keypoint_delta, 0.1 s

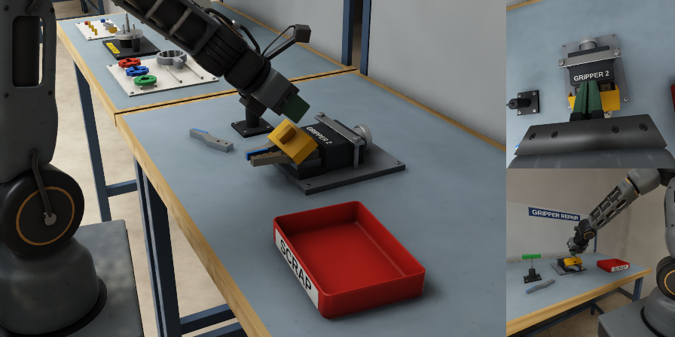R 61 390 963, 66 69 29, 40 0 -91, 1. Base. Camera 509, -2 46 89, 100 3 0

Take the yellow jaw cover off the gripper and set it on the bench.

R486507493494486540523488472 B500500500
